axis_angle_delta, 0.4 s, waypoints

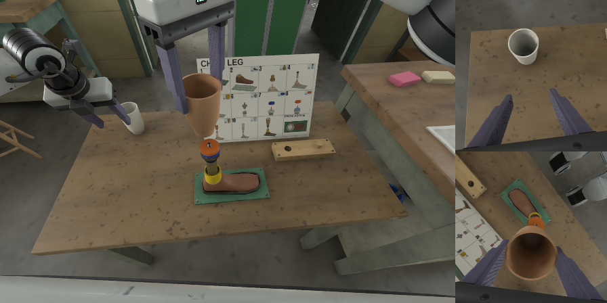R 449 68 354, 2 2 -100, -77 64 0, 80. L 547 363 178, 34 8 -94, 23 -97 0, 67. Base. Head 2 53. Camera 145 3 576, 61 2 -79, 4 -100 0

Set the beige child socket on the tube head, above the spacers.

right position: -0.1 1.5 -0.5; rotation: -0.33 0.40 0.86 3.0; gripper: 7.6
left position: 0.0 0.0 0.0; rotation: -0.83 -0.35 -0.43 0.1
base: 0.0 0.0 0.0
head: 0.0 -0.1
